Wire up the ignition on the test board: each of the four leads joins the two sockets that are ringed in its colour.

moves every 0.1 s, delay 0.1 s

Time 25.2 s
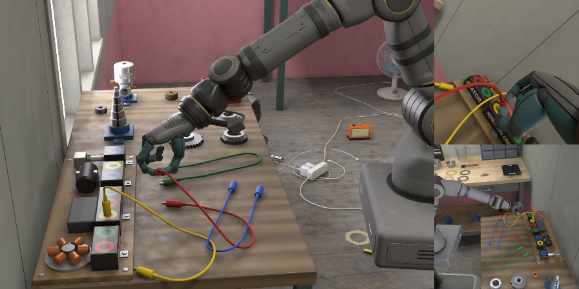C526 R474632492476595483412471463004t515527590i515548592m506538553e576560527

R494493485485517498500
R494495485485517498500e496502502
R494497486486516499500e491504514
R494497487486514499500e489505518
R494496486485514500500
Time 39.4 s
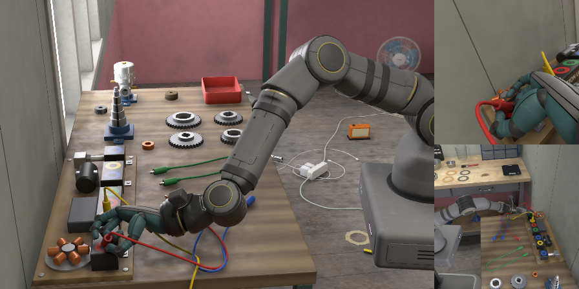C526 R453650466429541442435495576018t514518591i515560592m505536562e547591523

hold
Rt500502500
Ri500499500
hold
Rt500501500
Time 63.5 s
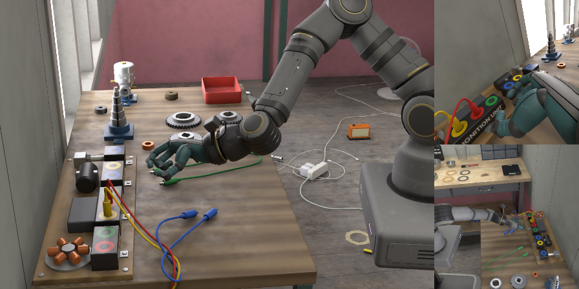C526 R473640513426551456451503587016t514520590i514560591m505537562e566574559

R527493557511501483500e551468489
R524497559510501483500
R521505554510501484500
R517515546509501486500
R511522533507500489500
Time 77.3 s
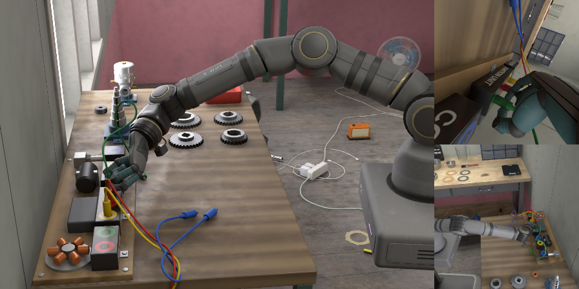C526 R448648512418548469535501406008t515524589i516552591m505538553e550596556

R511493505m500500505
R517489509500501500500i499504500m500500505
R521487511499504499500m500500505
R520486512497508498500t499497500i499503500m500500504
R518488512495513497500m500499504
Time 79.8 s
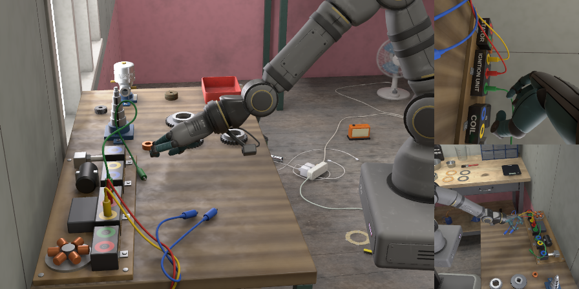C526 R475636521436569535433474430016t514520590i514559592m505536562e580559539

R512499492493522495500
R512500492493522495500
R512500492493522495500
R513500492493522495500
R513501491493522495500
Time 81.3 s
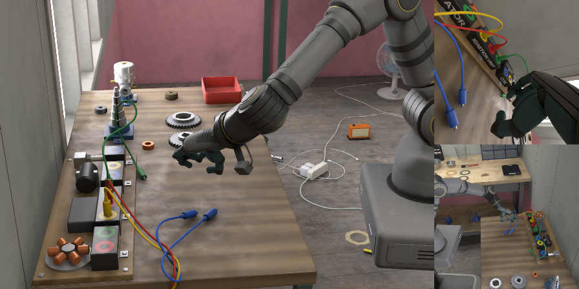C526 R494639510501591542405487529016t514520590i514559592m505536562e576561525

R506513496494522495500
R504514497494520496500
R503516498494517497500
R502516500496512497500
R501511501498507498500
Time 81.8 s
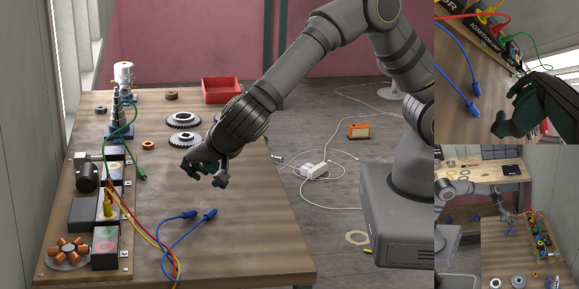C526 R497645507518593531418497558016t514520590i514559592m505536562e567567523

R500505501499503499500
hold
R500500501
hold
R500501501
R501508501500502500500
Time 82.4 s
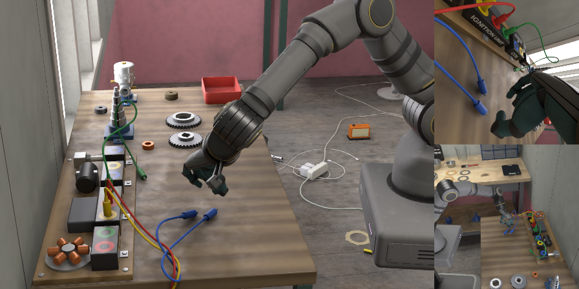C526 R497648507522594527422500563016t514520590i514559592m505536562e565568523

R502516501500504500500
R502524501500506500500
R502528501500507500500
R502528500500507500500
R502525500500505500500t500503500i500497500
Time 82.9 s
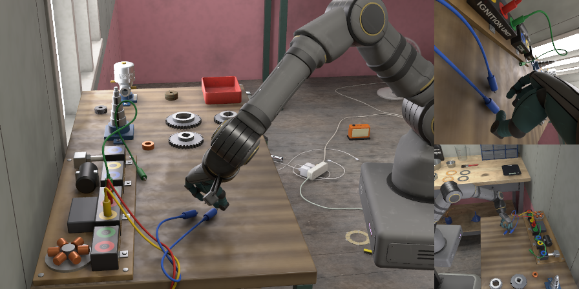C526 R498655507524594526426500568016t514520590i514559592m505536562e561572522

R502519500500503500500t501505500i501495500
R501513501
Ri501495500
Ri500495500
Rt500502500i500495500
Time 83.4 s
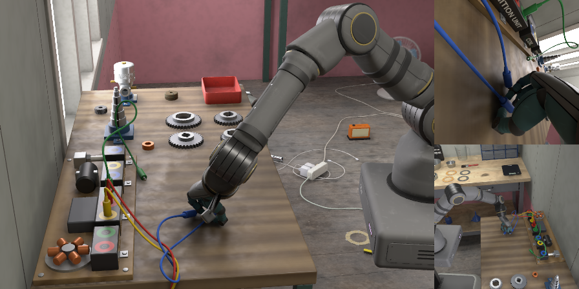C526 R499663507525593525430500571008t515524590i515553592m505536562e558575520

Rt500502500i500495500
Rt500503500i501495500
Rt500501499i500498499
Rt500504498i501495497m500500498
Rt501508496i502492495m500500497
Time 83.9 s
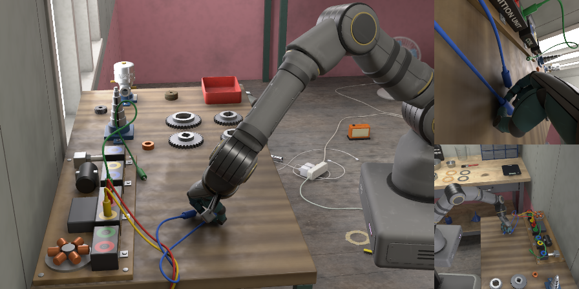C526 R499663507525594525430500571005t514525590i515549592m505536562e558575520

Rt501509496i502492495
Rt501506498i501494497m500500497
R500498501t500503499i500496498m500500497
R499490501
R498481502m500500497
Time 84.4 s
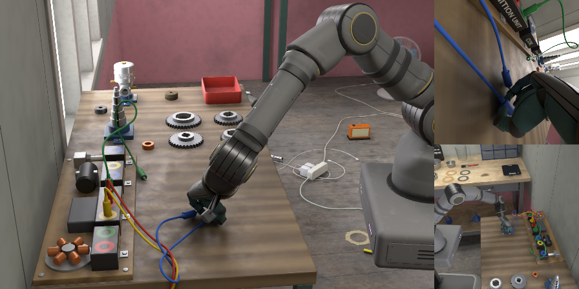C526 R499663507525593525430500571003t515527590i516549591m506536558e558575520

R497473503498501503500
R495469504496503508500
R493469506493505513500t501504499m500500498
R491472507492506517500
R489475508491507518500
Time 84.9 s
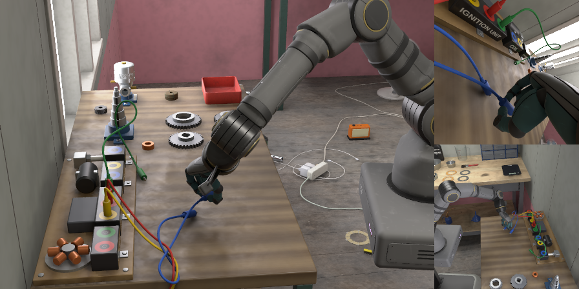C526 R496651508516597519433496574004t515526590i515549591m506536555e563570523

R487477509491507519500
R486479509490507519500m500501499
R485481510490507520500
R483482511490507520500
R482483512490508520500
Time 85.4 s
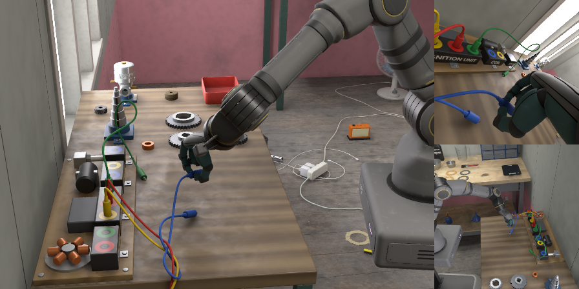C526 R489642511488599505443489582004t515526590i515549591m506537553e571563526

R481486513490507520500
R480487513490507520500
R479489513490507520500
R479490513490507520500
R478493514490507520500
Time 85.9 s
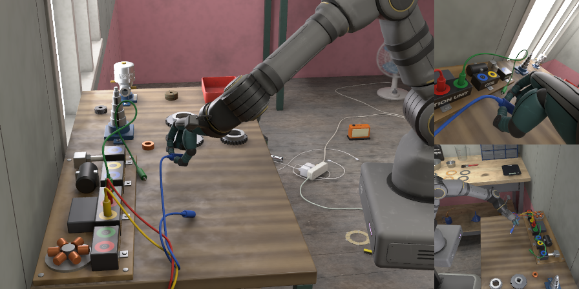C526 R481636515461592494455487588004t515526590i515549591m506537553e575561527

R478494514490507519500
R477496514490507519500
R477497513491508520500
R477499512490508520500t501506498i501495498
R476501512490507520500i501494497
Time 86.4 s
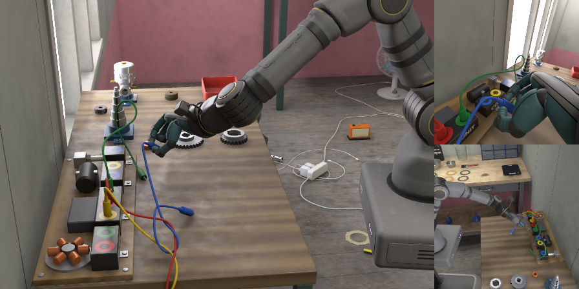C526 R469633521433573487470489595004t515526590i515549591m506537553e573562528

R476503513490507520500i501495498
R476506512490507520500t501504498i500496498m500501500
R477508511490508520500
R477511509490507520500t502505498i501495498
R478513507491507520500t502507497i501494497
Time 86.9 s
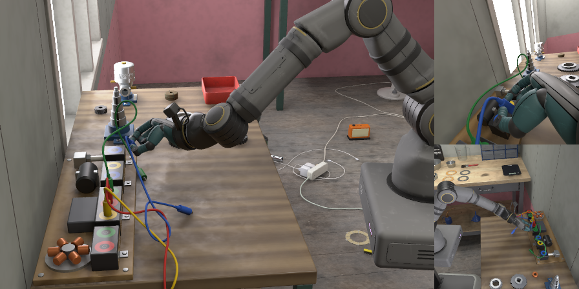C526 R458635526413548487483497599005t514526590i515548591m506538553e565568527

R480515506492506518500t502506498i501495498
R483517504494504513500t501504498i500496498
R486516503496503507500t501504499
R492510502i501496498
R496504501499501501500
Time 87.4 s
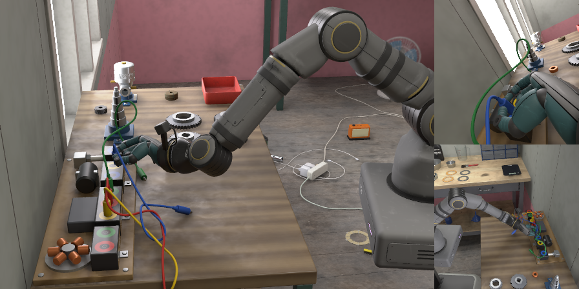C526 R449641528405528490491504599005t514526590i515548592m506538553e555579526

hold
R500500501
hold
R500500501499499501500
R500500502497499504500
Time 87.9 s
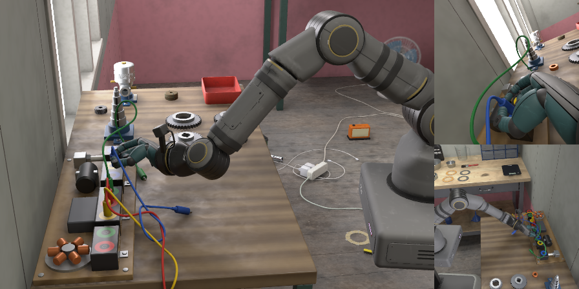C526 R449642528404527490491504600005t514526590i516548592m506538553e553580526

R500500502494500508500
R499501503492500513500
R499501503491500515500
R499503503492500512500
R500502503494500508500
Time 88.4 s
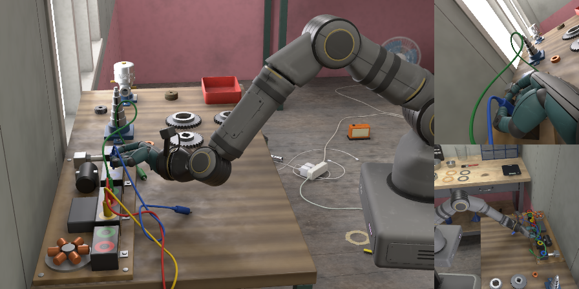C526 R448642529402513488489511599005t514526590i516548592m506538553e552582526

R500502502
R500501501499500502500
hold
hold
hold
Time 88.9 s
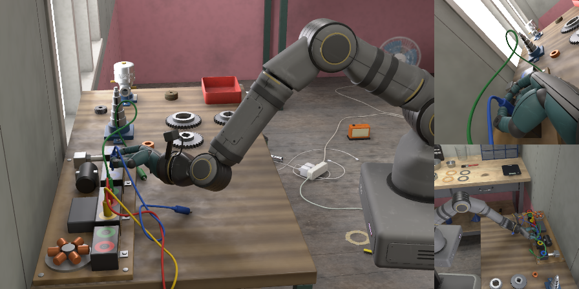C526 R448642529401505488488515598005t514526590i516548592m506538553e551584526

hold
R498502503
R495505504
R494506505
R495506504
R497504503
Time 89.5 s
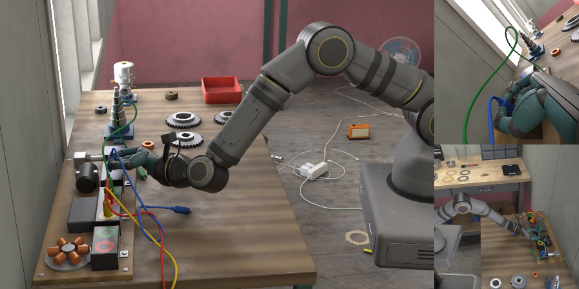C526 R447644530401505488488515598005t514526590i516548592m506538553e550585526

R498503502500500501500
R499504501501500502500
R500506499501500502500t502505498
R501504499501500502500
Rt502506498i501495498
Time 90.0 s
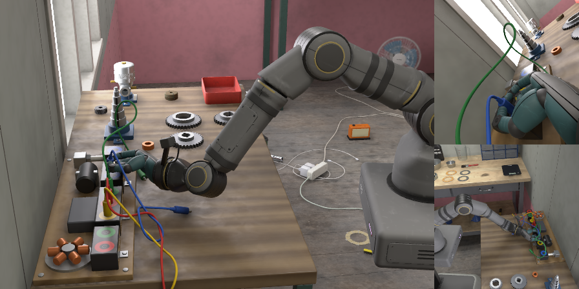C526 R446645530401503488488514598005t515526590i516548592m506538553e548588526

Rt501507498i500494497
Rt501508497i501493496
Rt501509496i501492495
Ri502491495
Rt501510496
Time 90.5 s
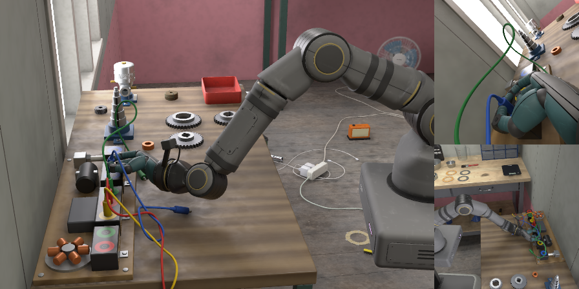C526 R446646530401502488488513598004t516527590i515549592m506538553e548588526

R500498500499500498500
R501493501498500496500i501490494
R503490500496500492500
R505489499494500489500t501506498i501493496
R505492498495500491500t501503499i501496498
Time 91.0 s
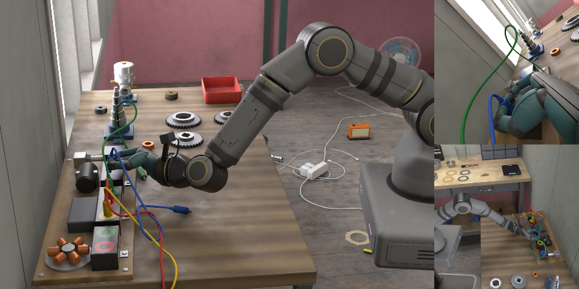C526 R447644530401508488489516598004t515527590i515548592m506538553e550585527

hold
R500499500499500498500
hold
hold
R502502501
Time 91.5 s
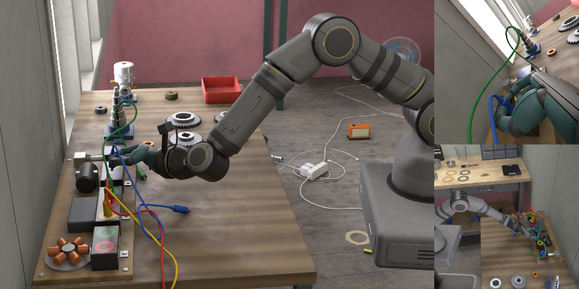C526 R448643529402514487490521597005t515526590i515549592m506538553e552581527

R503503501
R502504501
R500504502
R498504502500500498500
R497504502500500496500
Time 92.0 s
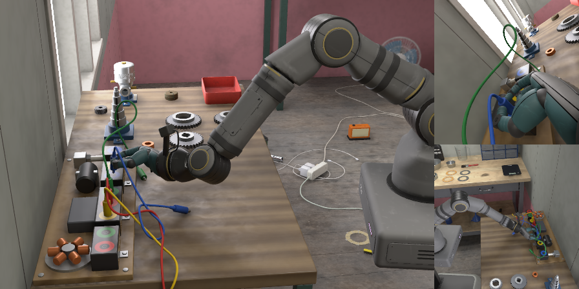C526 R448644530402514487490521597005t516526590i515549592m506538553e552582527

R497504502500500494500
R497505500500500492500
hold
hold
Rt500505499i501494497
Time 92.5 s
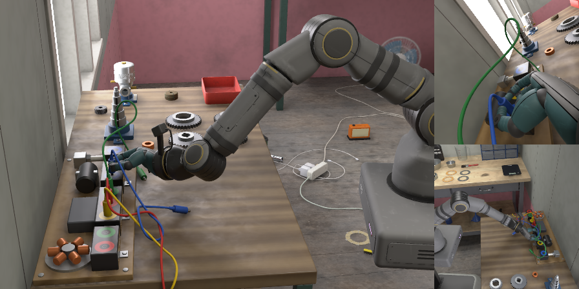C526 R447646530403523488492521597005t516526590i516549592m506538553e552582528

Rt500506498i501493496
Rt500507498
Rt501510496i502490494
R500503500t502516492i503485490
R500505499t502517491i503484488
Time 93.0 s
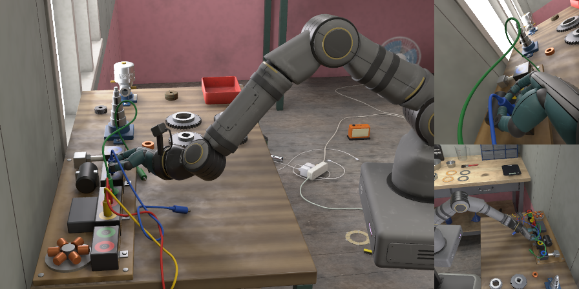C526 R447646530403523487492521597004t515527590i516548592m506538553e552582528

R500507499t502518491i503483488
R500509498t502517492
R500510498
R500511497
hold
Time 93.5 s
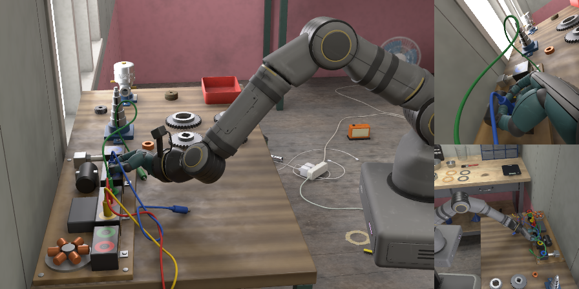C526 R447648530403522488493521598003t516528589i515548592m506538553e551583528

hold
R500507498
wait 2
R501503498
R501500499
R501498499
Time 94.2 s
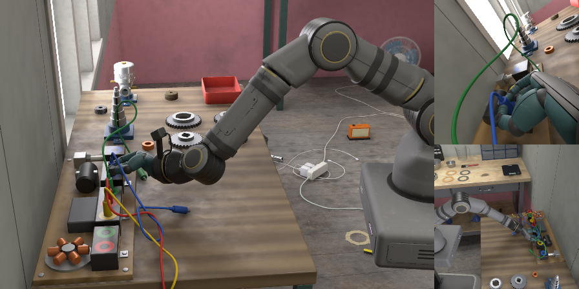C526 R447648530403523488493520598003t516528589i515549592m505538553e551584527

R502497499
hold
R501498500500500500500t503515493i505482486
hold
hold
hold
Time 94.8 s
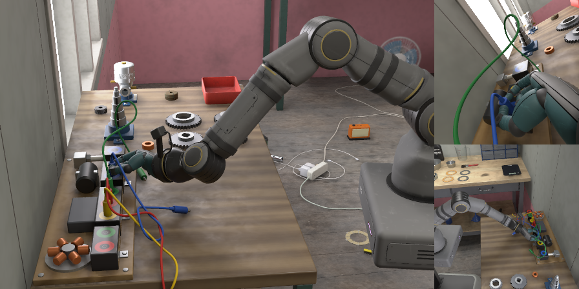C526 R447648530404523488492520598002t514529589i515549592m506538553e551583528

Rt501508497i502490494
Rt500500499i500499500
Rt500499500i500501500
R501499500t501499500i500501500
Rt501498500i500502499
Rt501497500i500502499
